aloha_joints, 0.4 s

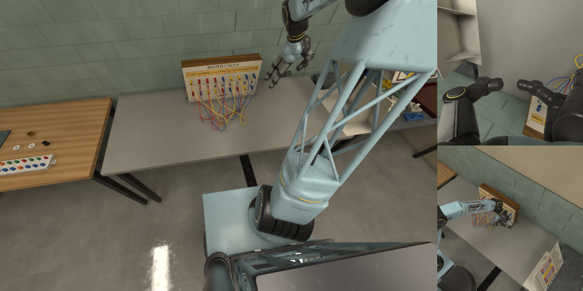R joints 21 15 6 103 -28 53 -96, 661 -274 321, 9 -39 -92, -8 92 -39, 24, tips 0 -25 158, 30 125 157, 0 23 160, -30 124 157. Torso joints 496. Base. Camera 8 193 782, 52 -8 -85, -14 -99 0
[0.374, 0.268, 0.108, 1.799, -0.485, 0.927, -1.681, 0.16, 0.000, -0.025, 0.158, 0.030, 0.125, 0.157, 0.000, 0.023, 0.160, -0.030, 0.124, 0.157, 0.496, 0.000, 0.000, 0.000]

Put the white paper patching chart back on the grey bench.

[0.500, 0.344, 0.053, 1.668, -0.473, 0.925, -1.852, 0.16, 0.000, -0.025, 0.158, 0.030, 0.124, 0.157, 0.000, 0.023, 0.160, -0.030, 0.125, 0.157, 0.496, 0.000, 0.000, 0.000]
